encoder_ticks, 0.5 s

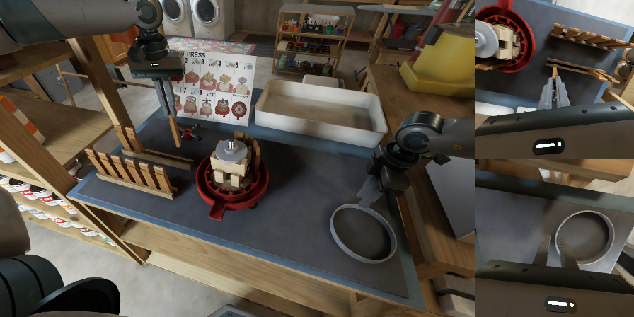R joints 101 45 -114 112 -89 72 -24, 559 -245 60, 1 0 -100, -100 1 -1, 24. L joints 119 56 -112 102 106 -90 63, 580 371 237, 0 1 -100, -35 94 1, 8. Torso joints 657. Base. Head 17 46. Camera 133 24 583, 66 20 -72, 29 -96 0
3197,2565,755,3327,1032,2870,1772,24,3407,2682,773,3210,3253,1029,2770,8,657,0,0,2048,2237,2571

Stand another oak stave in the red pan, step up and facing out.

3197,2565,755,3328,1032,2870,1772,24,3365,2570,835,3234,3269,1049,2370,0,657,0,0,2048,2237,2571
